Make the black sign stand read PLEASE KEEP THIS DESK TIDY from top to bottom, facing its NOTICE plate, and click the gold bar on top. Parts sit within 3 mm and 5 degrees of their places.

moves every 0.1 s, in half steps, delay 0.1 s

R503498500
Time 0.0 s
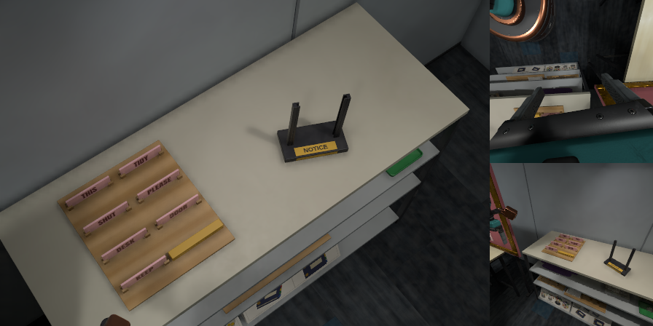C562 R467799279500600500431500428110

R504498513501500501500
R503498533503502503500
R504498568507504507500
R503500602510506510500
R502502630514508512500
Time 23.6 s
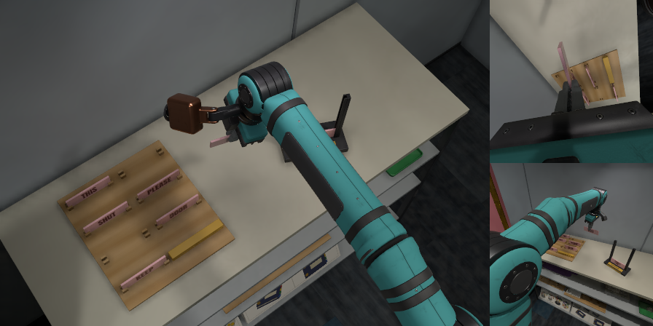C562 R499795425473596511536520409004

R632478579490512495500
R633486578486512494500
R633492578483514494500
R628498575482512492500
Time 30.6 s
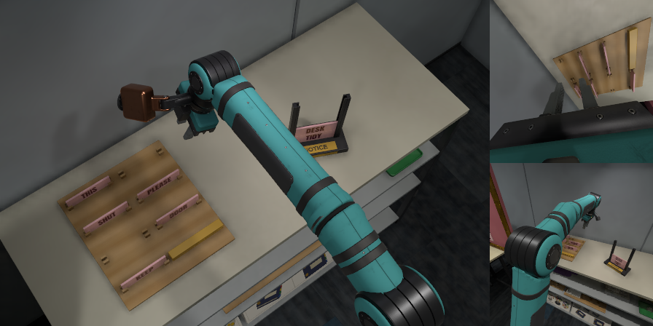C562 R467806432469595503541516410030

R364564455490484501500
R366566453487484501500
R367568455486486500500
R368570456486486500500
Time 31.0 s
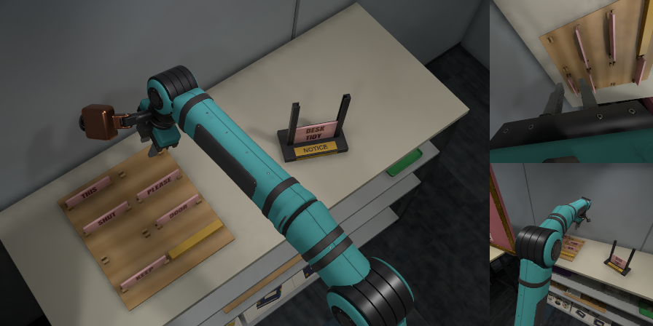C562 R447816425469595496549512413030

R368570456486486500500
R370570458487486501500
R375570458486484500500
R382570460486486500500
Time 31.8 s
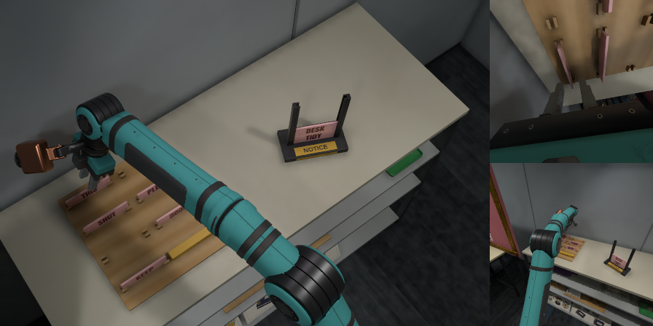C562 R410838413472594479560500420030

R483518494
hold
R499502499
hold
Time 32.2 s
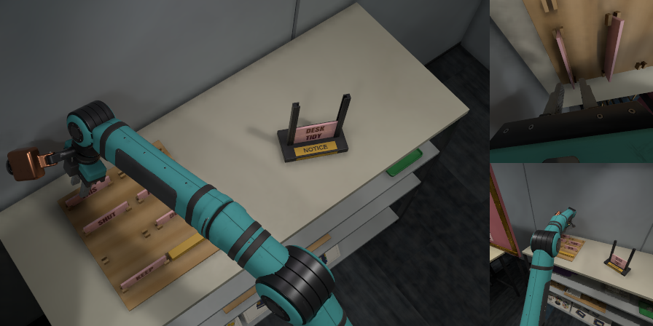C562 R406842411472593478561500421030

hold
hold
R503496500
R504496502
hold
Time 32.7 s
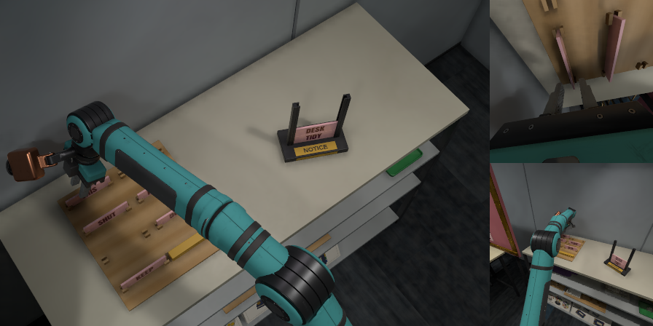C562 R406842411472593478561500420030

R504496502
hold
hold
R503510500
R503524500
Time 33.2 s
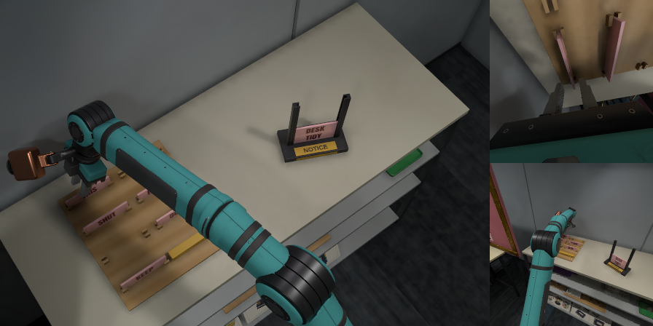C562 R406842412472593478561500420030

R503536500
R503540500
R501534499
R501526499
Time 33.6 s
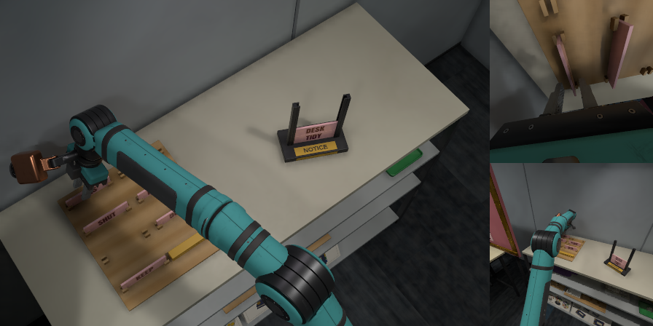C562 R406848412472593478561500420030

hold
hold
hold
R503498500501500501470
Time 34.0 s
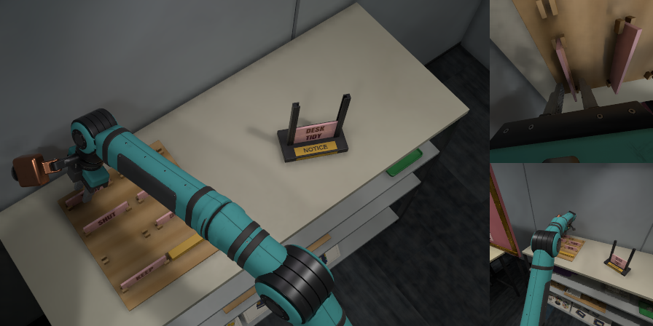C562 R406850412472593478561500421030

hold
hold
hold
hold
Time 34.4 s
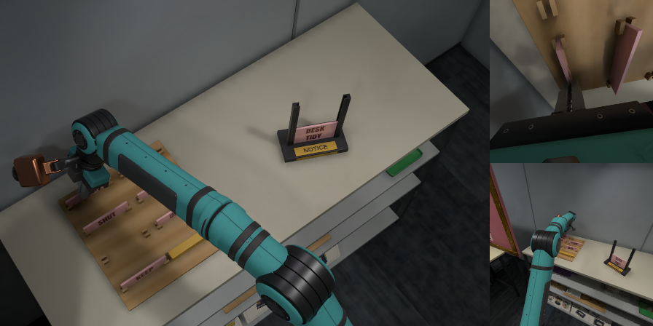C562 R406850412471593479561500421004

hold
R501476499
R504454499
R513428502501502499500
R524412505
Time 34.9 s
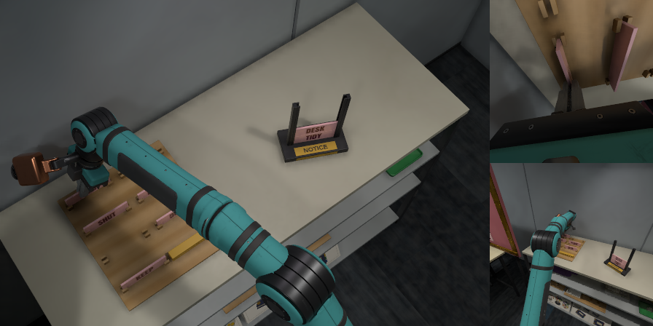C562 R406847412471593479561500420004

R541404511503504500500
R557406517504506502500
R581408525507508502500
R601410531508510500500
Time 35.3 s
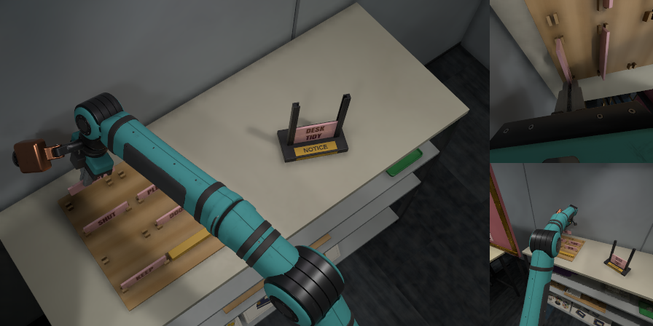C562 R412834414471594481559502419004

R618416535510512502500
R629422538510514502500
R632428538511514500500
R635430541511514500500
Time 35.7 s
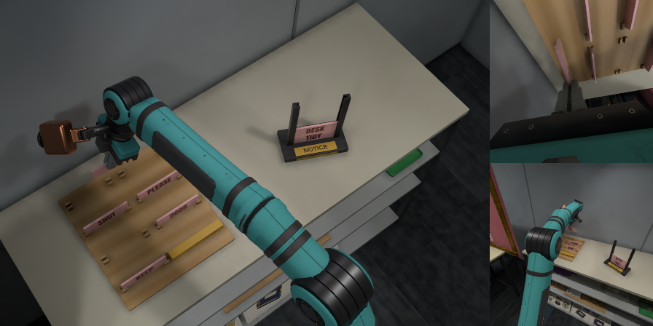C562 R429822420469594487554506416004

R635430541511514500500
R636432540511514500500
R636432540511514500500
R637434538511514500500
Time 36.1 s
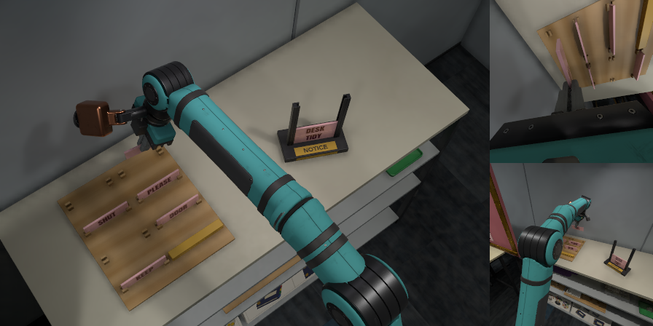C562 R449812426467594494547511413004

R637436538510514502500
R639440540508514500500
R639444540507514502500
R640448538504514502500
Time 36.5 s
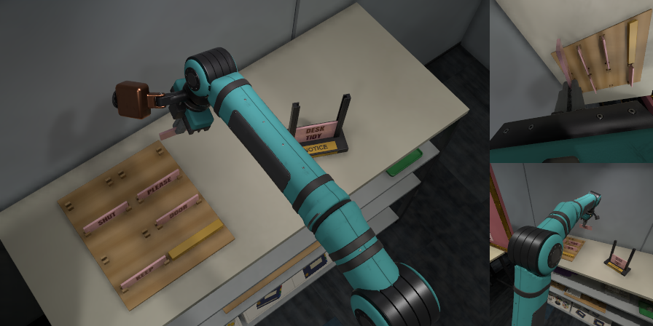C562 R469802433466594501541516410004

R640452538503512500500
R643456538500512500500
R645464537497512500500
R647470537494512500500
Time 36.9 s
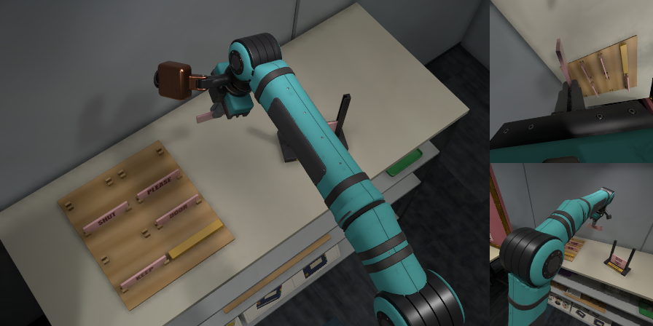C562 R490796440466594505535517408004

R647480537492510500500
R649486536489510500500
R647492537486510500500
R648494534483510499500
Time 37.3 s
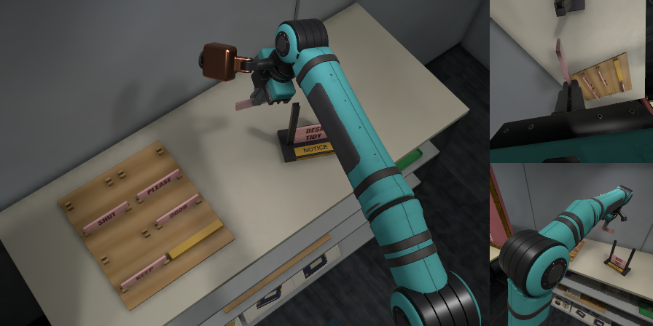C562 R512793446465594502529513405004

R640496533483510499500
R631500531483508499500
R615504526486508500500
R598508523487506501500
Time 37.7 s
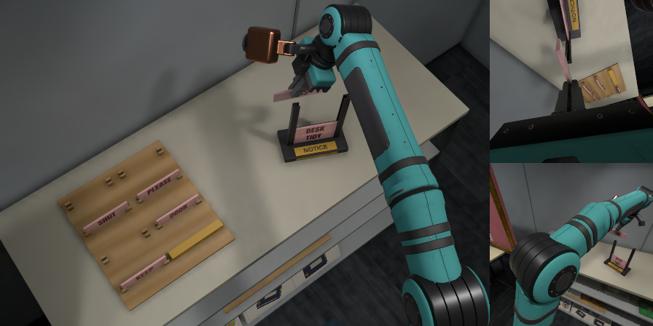C562 R533793452465593496525505403004

R575514515492504500500
R553518510
R531520504
R516520502
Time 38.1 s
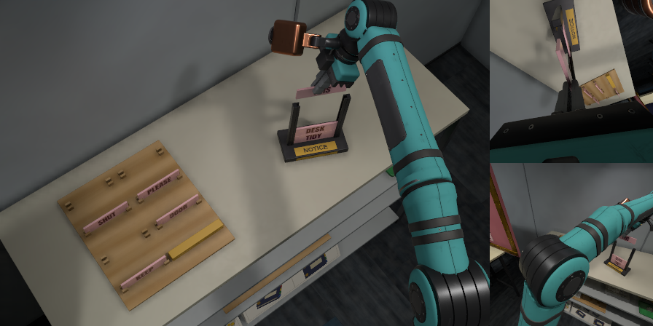C562 R545795455464593492523500403004

hold
hold
hold
hold
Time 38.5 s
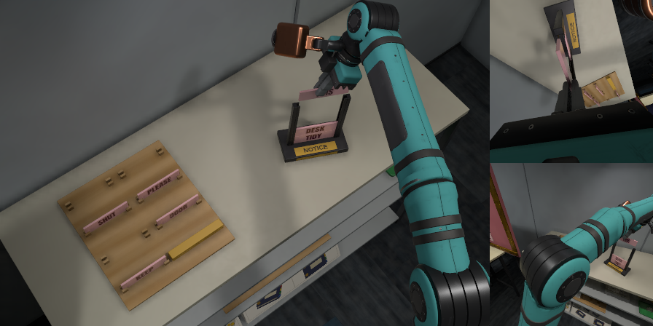C562 R546798455465593492522500403004

hold
hold
R499496496
R497496494
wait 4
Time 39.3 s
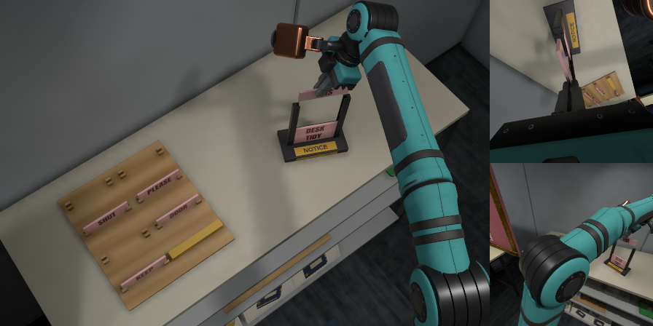C562 R546797455465593492522500403004

R500508497
R500518497
R500526497
R500528497
R500532497
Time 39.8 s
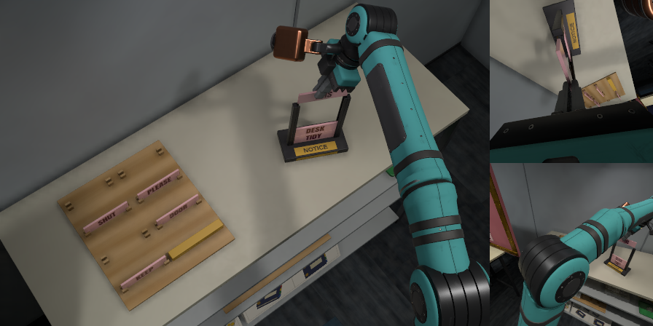C562 R546800455465593492522500403004

R500542497
R500564497
R500582497
R500596497
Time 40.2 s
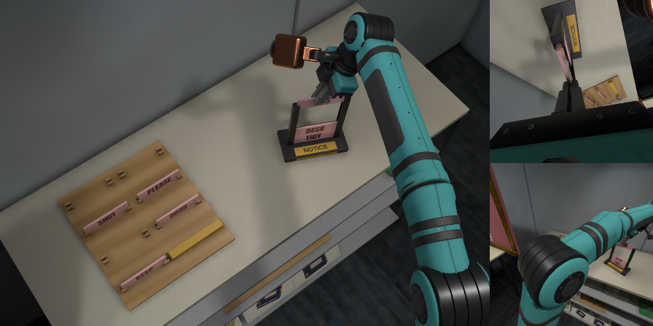C562 R545808455465593492522500403004

R500598497
R502590496
R502576496
R502558496
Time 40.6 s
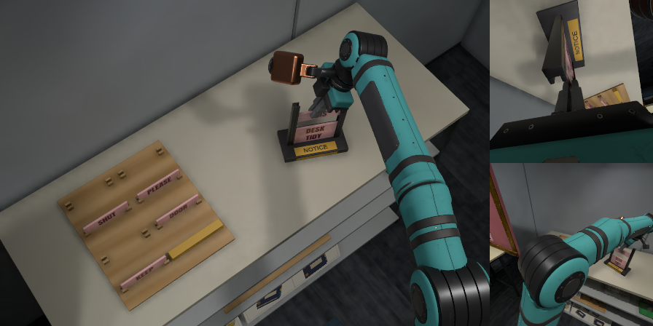C562 R545823455465593492522500403004

R500538497500502500526
R500522497
hold
R500502497500500500500
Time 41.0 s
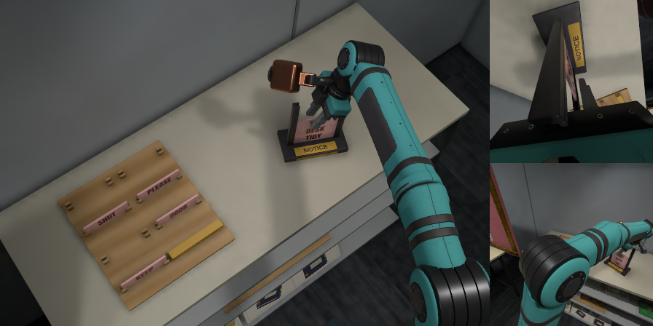C562 R546829455465593492522500402030

hold
hold
R500474497
R500448497
R500410497
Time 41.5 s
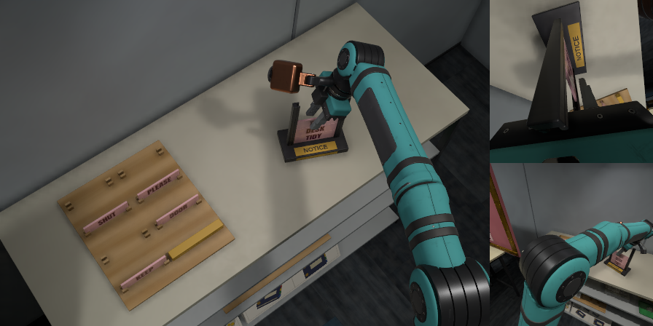C562 R546828455465593492522500402030

R500380497
R499366496
R495366491
R477384478504498499500
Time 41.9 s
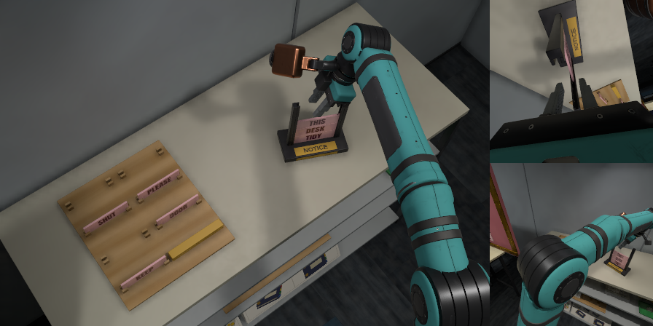C562 R546812455465593492522500402030

R457406460507496499500
R428434436511494498500
R406456415516492496500
R390474403519490496500
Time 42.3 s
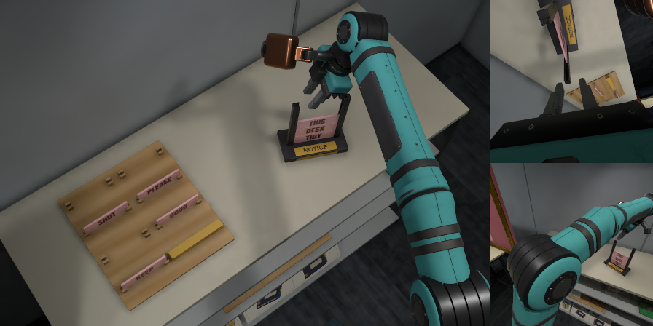C562 R539798449466594495524503403030

R383484396520488498500
R382494395519488496500
R382504395517488498500
R382514395511488498500
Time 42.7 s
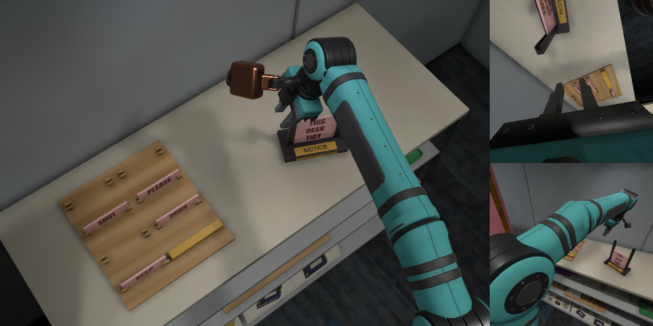C562 R522796434468595502529512405030

R383522393509486497500
R384532395504486499500
R386538393501486499500
R387546395499486499500
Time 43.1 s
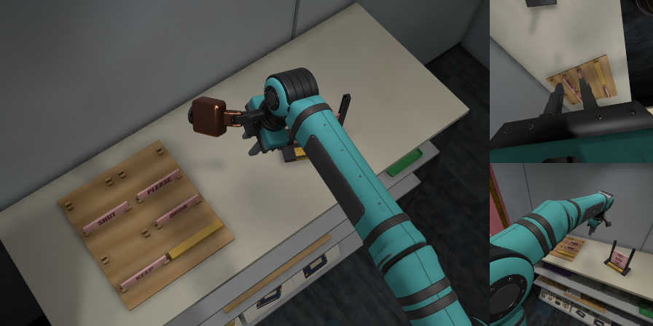C562 R505800418469595505536516408030

R387552395496486498500
R389558396496486498500
R391564396493484498500
R393566398492484497500
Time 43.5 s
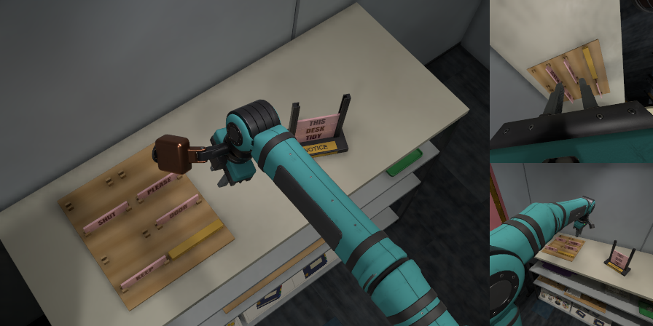C562 R488808403471596501543514411030

R394570399490484498500
R395572401487484498500
R395574401487486498500
R397574402487486498500
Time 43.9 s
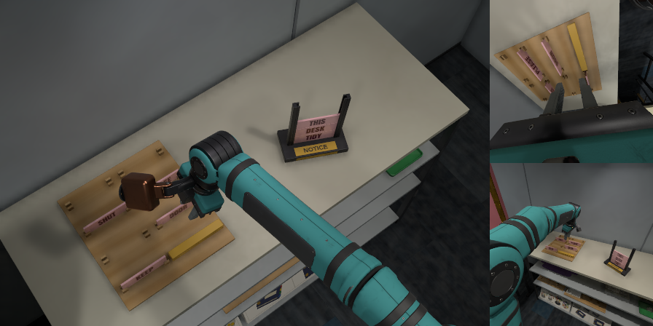C562 R472819387472596495550510414030

R397576402487486498500
R401578406487484498500
R408576411487484498500
R420572424490488498500
